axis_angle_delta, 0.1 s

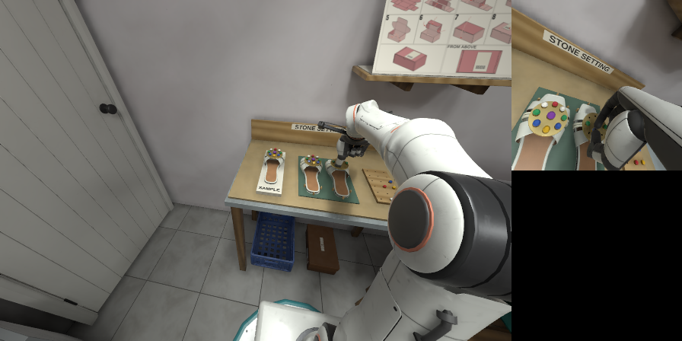R 684 -85 908, 0 -1 -100, 92 -39 1, 0, tips 24 51 155, 26 77 157, 9 64 92, -14 60 82, -31 59 74. Base. Camera 25 171 1364, 76 14 -64, 18 -98 0

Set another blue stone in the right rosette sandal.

position: -0.1 0.3 -0.4; rotation: 0.91 0.35 0.22 0.4; thumb: 0.1 0.3 -0.1; index: 0.1 -0.4 -0.2; middle: 0.0 0.0 0.0; ring: 0.0 0.0 0.0; little: 0.1 0.0 0.0
base: 0.0 0.0 0.0
